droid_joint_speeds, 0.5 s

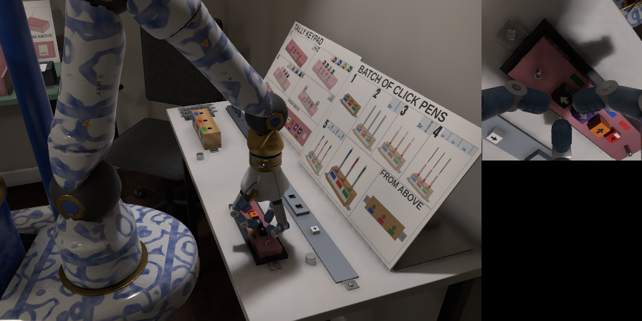R joints 12 10 27 134 -7 38 -101, 365 73 41, 0 0 -100, -52 85 0, 22, tips 0 -20 131, 17 9 132, -16 9 132. Torso joints 437. Camera 306 -586 596, 2 86 -52, 100 -3 -2

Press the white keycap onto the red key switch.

[-0.19, 0.60, -0.11, -0.75, -0.29, 0.21, 0.20, 0.83, 0.000, 0.000, 0.000, 0.000, 0.000, 0.000, 0.000, 0.000, 0.000, 0.000]
